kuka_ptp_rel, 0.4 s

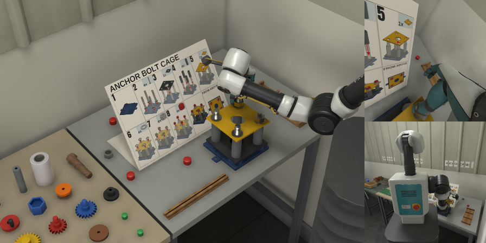R joints 25 6 79 -32 -99 78, 487 -378 148, 0 0 -100, 4 -100 0, 84, tips 18 -7 124, 24 92 125, 6 92 125, -10 40 66, -22 39 60. Torso joints 456. Base. Camera 164 989 1237, 27 -70 -66, -94 -34 -2

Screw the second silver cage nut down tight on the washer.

PTP_REL {A1 -4.73, A2 -0.43, A3 7.28, A4 -0.63, A5 -2.44, A6 -0.89}
GRIP(73.3)
SET_thumb({thumb_x -0.9, thumb_y 4.1, thumb_z 0.0})
SET_base({forward 0.2, left -0.3, turn_left -0.04})
